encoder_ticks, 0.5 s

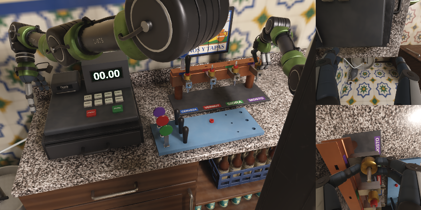R joints 15 27 78 9 -66 166, 683 -360 1078, 0 0 -100, -100 3 0, 28, tips 0 -23 128, 12 22 130, -12 22 131. L joints 35 63 24 -29 -116 -48, 580 626 1150, 0 0 -100, -99 12 0, 126, tips 0 75 145, 12 -74 147, -12 -74 147. Torso joints 825. Base. Camera -289 327 1687, 79 -15 -60, -21 -98 -4
2214,2357,2936,2152,1297,3942,28,0,-23,128,12,22,130,-12,22,131,2447,2765,2321,1724,730,1503,126,0,75,145,12,-74,147,-12,-74,147,825,0,0,2048

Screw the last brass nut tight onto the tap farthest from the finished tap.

2270,2476,2736,2501,997,3184,31,0,-24,128,12,23,130,-12,24,131,2447,2768,2316,1724,732,1504,126,0,75,145,12,-74,147,-12,-74,147,825,0,0,2048
